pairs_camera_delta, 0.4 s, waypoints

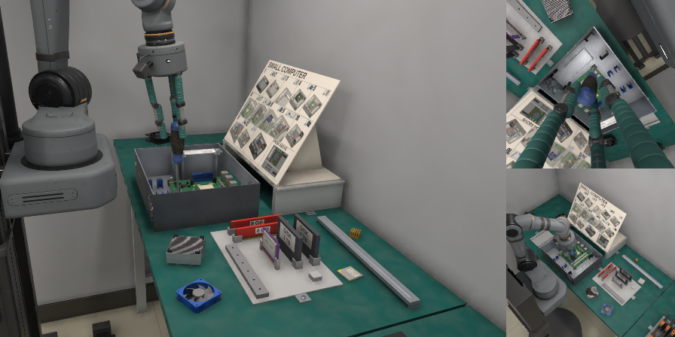R -186 -89 987, 7 91 40, -92 22 -33, 37. Base. Camera 491, 5 -93 -35

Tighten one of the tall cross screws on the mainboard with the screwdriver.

position x=+11 y=-3 z=+16 rotation rx=+0.1 ry=+0.0 rz=-0.1 grip=-36 | base forward=+0 left=+0 turn_left=+0.0
